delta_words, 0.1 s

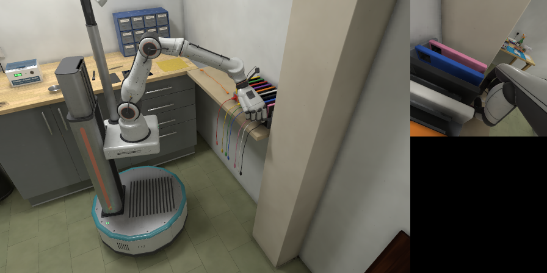R 266 802 1165, 19 97 12, 42 3 -91, 0, tips 24 51 156, 25 81 158, 9 64 89, -15 61 79, -31 60 72. Base. Camera 1728, -1 61 79, 100 1 0

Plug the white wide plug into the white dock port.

R right 1 up 1 tipaway 0 close 1t503516492i503485491m500500500r500500500l500500500 B500500500
